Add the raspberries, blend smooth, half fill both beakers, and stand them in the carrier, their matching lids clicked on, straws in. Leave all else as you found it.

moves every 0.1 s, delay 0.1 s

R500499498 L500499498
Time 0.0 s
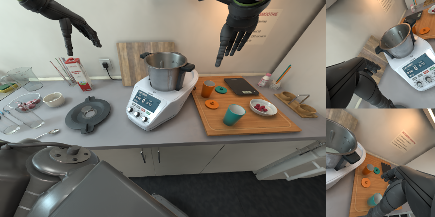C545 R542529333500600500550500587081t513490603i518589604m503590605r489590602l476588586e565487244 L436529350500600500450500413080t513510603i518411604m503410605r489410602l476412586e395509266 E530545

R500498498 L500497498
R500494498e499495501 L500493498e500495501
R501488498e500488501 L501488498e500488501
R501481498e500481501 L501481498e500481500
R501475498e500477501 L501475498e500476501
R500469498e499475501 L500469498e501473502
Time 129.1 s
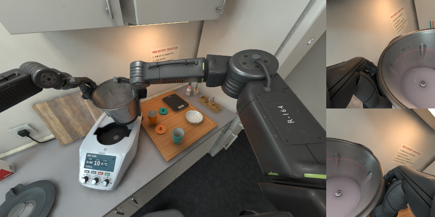C544 R470579366475596515499484599058t506504604i513575605m503575605r489574602l477572591e555532314 L417579364522596516504515401059t507496604i514425605m502424605r489425602l477424592e381546263 E493543

R545494541518495500500 L557493536519499500500
R544495541518495501500 L556495536519499501500
R544498540519495501500 L556498535519499501500
R541507536518495501500 L553506532518499501500
R537517532518495500500e521529499 L549516528518499501500
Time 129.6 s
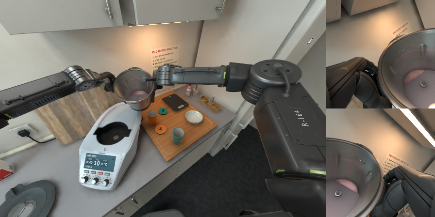C544 R489578386472589536495461592058t506504604i513574605m503575605r489574602l477572591e571538313 L437579381520590539508538408059t507496604i514425605m503425605r489425602l477425592e390548277 E493543

R530529527518496501500e515538500 L543529524518499501500
R523538523518497501500l500499500e509546501 L536538520519499502500
R516542520519497501500 L528542518520500502500
R509542518520497501500 L522541517521500502500e531557510
R503538516522498502500 L515536517522501503500
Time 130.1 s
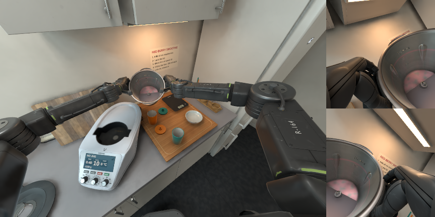C544 R503591400470578554492441580058t507503604i513574605m503574605r489574602l477572591e578553312 L451592394517578560510559420059t507497604i514425605m503425605r489426602l477425592e400565287 E493543

R498533515524498502500 L511531516523501503500
R495527513523499502500 L507526514523501503500
R493522510521499502500e468544496 L505523511521501503500
R493516506517499501500 L505517507516501503500
R493510502513499501500 L505511504512501502500
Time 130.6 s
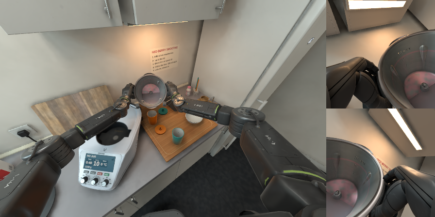C544 R505606409467559574494421561058t508503604i513574605m503574605r490573602l477572591e572576310 L453606403514559580508580440059t507497604i514426605m503426605r489426602l477425592e413587287 E493543

Rt506541492m501491499l500501500 L506503500
L507498497
hold
Rl500499501 L507494495503501501500
hold
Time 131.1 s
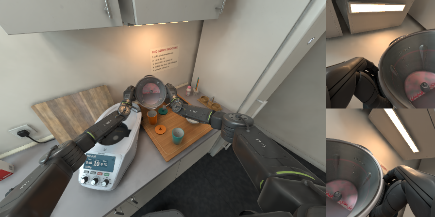C544 R505610411466552578495416554058t507503604i513574605m503574606r490573602l477573591e568581310 L452610405514552584507584447059t507498604i514426605m503426605r489426602l477426592e419593287 E493543

hold
hold
hold
hold
hold
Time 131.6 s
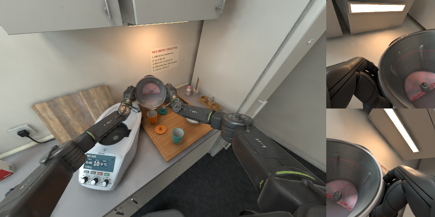C544 R505610411466552578495416554058t507503604i513574605m503574606r490573602l477572592e567581310 L452610405514552584507584447059t508498604i514426605m503426605r489426602l477426592e419593287 E493543

hold
hold
hold
hold
hold
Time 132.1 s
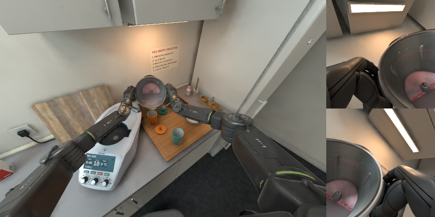C544 R505610411466552578495416554058t507503604i513574605m503574606r490573602l477572592e567581310 L452610405514552584507584447059t508498604i514426605m503426605r489426602l477426592e419593287 E493543

hold
hold
R494494494506499499500 L506493495505501502500
R494495493509499500500 L506493494508501502500
R494495492513499500500 L506494493512501502500
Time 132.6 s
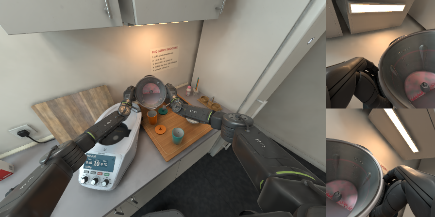C544 R505610411466552579495415553058t507503604i513574605m503574606r490573602l477572592e567581310 L452610405514552585507585447059t508498604i514426605m503426605r489426602l477426592e419593287 E493543

R494495491515499501500 L507494492515501502500
R494494490514499501500 L507494492514501502500
R494495491512499501500 L508493492512501502500
R494494491509499500500 L508493492
R494494492507499500500 L508493493507501502500
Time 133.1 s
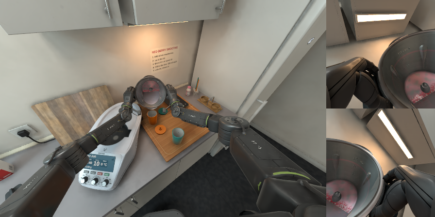C544 R505610410466540585496409541058t507503604i513574605m503574606r490573602l477572592e565585309 L452610404513540591506591459059t508498604i514426605m503426605r489427602l477426592e421594287 E493543

R494493492506499500500 L507493494
R494493492506499500500 L507493494505500501500
L507492494505500501500
R494494492506499500500 L508493494505501501500
R495494492 L508493494506501501500
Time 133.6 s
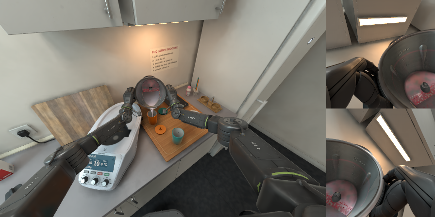C544 R505609410465536587497407537058t507503604i513574605m503574606r490573602l476572592e565585309 L452610403512536592505593463059t508498604i514426605m503426605r489427602l477426592e421595286 E493543

R494494492506499500500 L507493493
L507493493505501501500
R494494492506499499500 L507493493505501502500
L507493494505501502500
R494494492506499500500 L507493494506501501500
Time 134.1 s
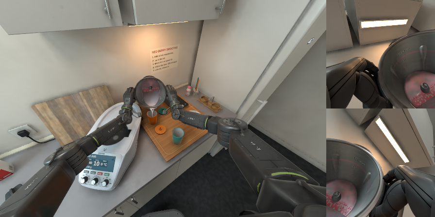C544 R505609409465533588497406534058t507503604i513574605m503574606r490573602l476572592e565586308 L452609402513533594505594466059t507498604i514426605m503426605r489427602l477426592e420595286 E493543

R494493492t508541492r500495499 L508493494
R494493492506499500500 L508493494505500501500
hold
hold
R494494494 L507494495504501501500
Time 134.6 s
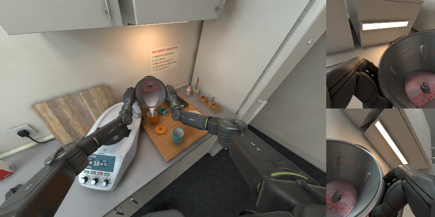C544 R505609408465530589497405531058t507503604i513574605m503574606r489573602l476572592e565587308 L453609401512530595505595469059t507498604i514426605m503426605r489427602l477426592e421596286 E493543

L507494496
hold
hold
hold
hold
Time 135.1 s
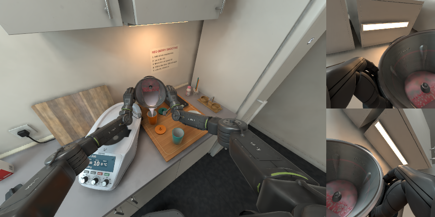C544 R505609408465529589497405530058t507503604i513574605m503574606r489573602l477572592e565587308 L453609401513529595505595470059t507498604i514426605m503426605r489427602l477426592e421596286 E493543

hold
hold
hold
hold
hold
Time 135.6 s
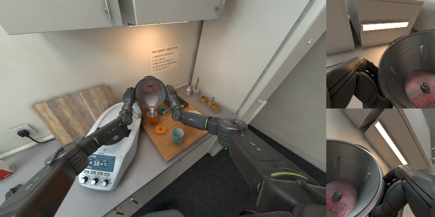C544 R505609408465529589497405530058t507503604i513574605m503574606r489573602l477572592e565587308 L453609401513529595504595470059t507498604i514426605m503426605r489427602l477426592e421596286 E493543

hold
hold
hold
hold
hold
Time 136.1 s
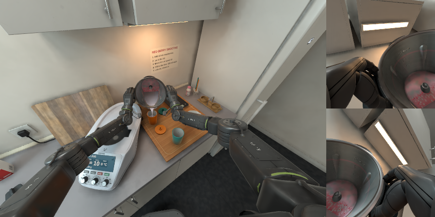C544 R505609408465529589497405530058t507503604i513574605m503574606r489573602l477572592e565587308 L453609401513529595504595470059t507498604i514426605m503426605r489427602l477426592e421595286 E493543

hold
hold
hold
R493495497501500499500 L507495498500501501500
R493496500498499499500 L506496501497501501500
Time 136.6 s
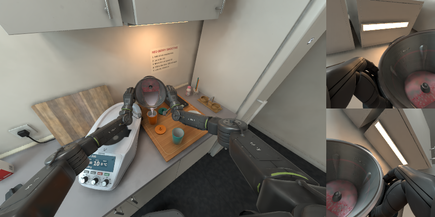C544 R505609408465529589497405530058t507503604i513574605m503574606r489573602l477572592e565587308 L453609401513529595504595470059t507498604i514426605m503426605r489427602l477426592e421595286 E493543

R492497504494499498500 L506497505493500500500
R492498506491499498500 L506498507491500499500
R493497504492500498500 L506497505492501499500
R493497500494499499500 L507496502495501500500
R494496497498499499500 L507495498498501501500
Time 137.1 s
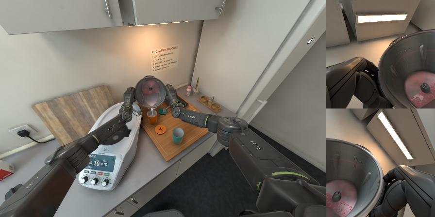C544 R505610411466541585496409542058t507503604i513574605m503574606r489573602l477572592e564585309 L452610405513541591506591458059t507498604i514426605m503426605r489427602l477426592e421594287 E493543

R494495495500499499500 L507494496499501501500
R494494493 L508494495
R496494491501500500500 L509494493501501501500
R501494486 L514494489
R508494480502501500500 L521494484502503501500
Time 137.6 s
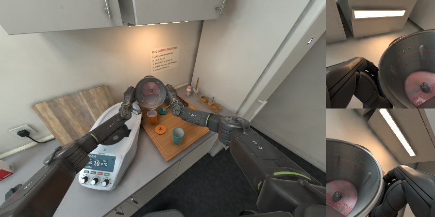C544 R505611411466545582495412546058t508503604i513574605m503574606r489573602l477572592e566584309 L452611405513545588506588454059t507498604i514426605m503426605r489427602l477426592e421594287 E493543

R518494472503502499500e528499493 L530493478502504501500
R525494465503503499500e536498489 L537492472503505501500
R529494460504504499500e539498486 L542492469503505501500
R531493458504504500500e539499483 L543493467504506501500
R530494459504504500500e536499481 L543493467504506501500
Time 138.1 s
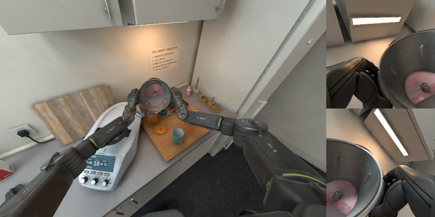C544 R515610401470546584497412547058t508503604i513574605m503574606r489573602l477572592e580584305 L462611397517546587504588453059t507498604i514426605m503426605r489427602l477426592e418598283 E493543

R530494460504503500500e534498480 L543494468504506500500
R530495460504503499500 L543494468503506500500
R530494460504504499500 L543494468503506500500
R530494460504504499500 L543493467503506501500
R530494460504504499500 L543493467504506501500e509507499
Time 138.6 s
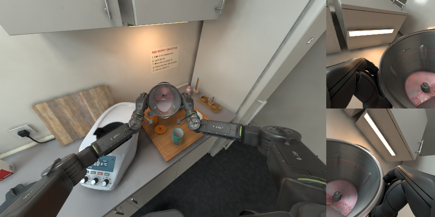C544 R530610386476544586500411546058t507503604i513574605m503574606r489573602l477572592e597582295 L477610385523545586502589454059t507498604i514426605m503426605r489427602l477426592e418603279 E493543

R529494460504503499500 L543493467504506501500
R529494460504503499500e525491477 L542494467504506500500
R526496462504503499500 L540496468504506500500
R522498465504503499500 L536497471504505500500
R515500473504502499500 L528499476505505501500
